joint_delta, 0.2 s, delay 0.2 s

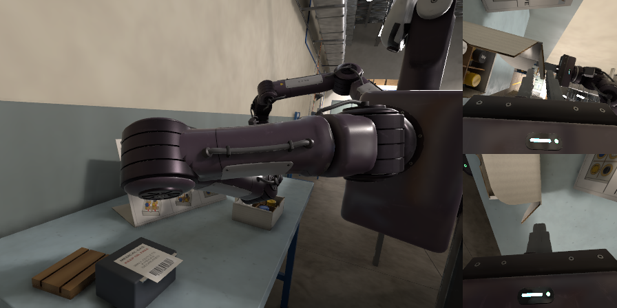R joints 130 15 -137 76 -67 46 -148, 581 -164 211, -1 0 -100, 93 37 -1, 0. L joints 81 58 -115 138 33 -34 -20, 468 2 218, 76 -64 -10, 18 7 98, 20. Torso joints 739. Base. Camera -33 621 391, 69 -70 -18, -70 -71 8

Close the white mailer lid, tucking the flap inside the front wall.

R499499499497500501499500 L678603564537133591665526 B500500500
